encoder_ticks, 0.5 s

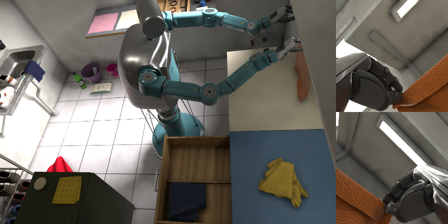R joints 84 15 -69 58 -46 -40 105, 808 -129 1218, 97 -1 -26, 26 -1 97, 0, tips 12 46 122, 22 54 125, 4 56 125. L joints 88 10 -75 53 -45 -42 109, 811 92 1216, 97 -1 -25, -25 0 -97, 0, tips 15 -43 123, 24 -54 125, 4 -55 125. Torso joints 299. Base. Camera 462 -1066 2121, -24 56 -79, 97 8 -24
3008,2223,1264,2705,1526,1588,3247,0,12,46,122,22,54,125,4,56,125,3045,2167,1191,2645,1540,1565,3293,0,15,-43,123,24,-54,125,4,-55,125,299,0,0,2048

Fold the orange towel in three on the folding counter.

2966,2268,1266,2815,1576,1543,3181,0,18,70,109,20,35,116,5,46,120,3011,2219,1187,2765,1599,1516,3226,0,19,-70,109,19,-34,115,5,-45,120,299,0,0,2048
